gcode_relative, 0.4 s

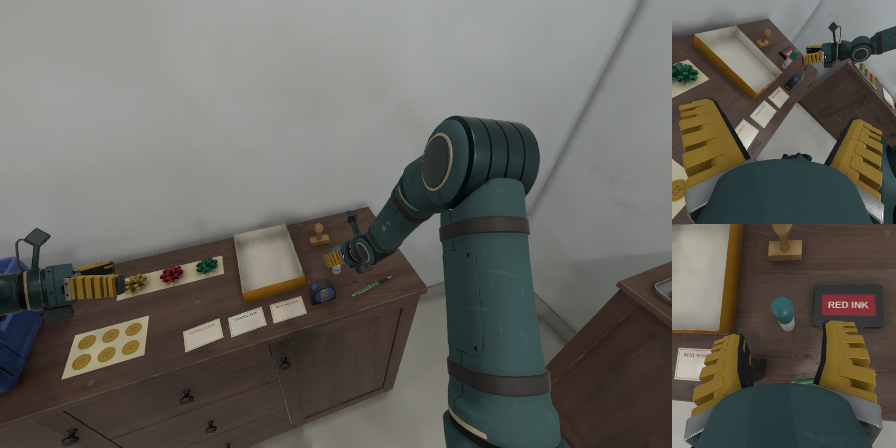R 626 -247 116, 66 11 -75, 16 -99 0, 63. L 578 227 273, 28 -89 -37, -81 -43 41, 87. Camera 89 -29 716, 72 -26 -65, -34 -94 0

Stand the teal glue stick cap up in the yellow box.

T1 G91 G1 X32.7 Y3.6 Z-39.0 A0.0 B0.0 C0.0 S62.0
T2 G91 G1 X-0.1 Y-0.2 Z0.0 A0.0 B0.0 C0.0 S87.0
